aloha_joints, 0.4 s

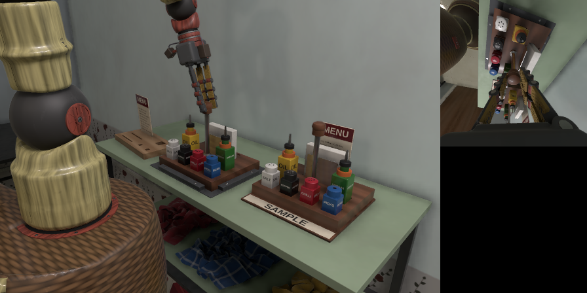R joints -10 -5 32 100 -19 55 105, 509 11 210, 3 -26 -96, 99 11 0, 30. Torso joints 213. Base. Camera -282 -546 460, 78 50 -37, 54 -84 1
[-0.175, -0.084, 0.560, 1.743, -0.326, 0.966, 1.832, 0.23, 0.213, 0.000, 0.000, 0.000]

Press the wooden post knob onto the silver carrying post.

[-0.145, -0.074, 0.570, 1.748, -0.274, 0.924, 1.778, 0.16, 0.212, 0.000, 0.000, 0.000]
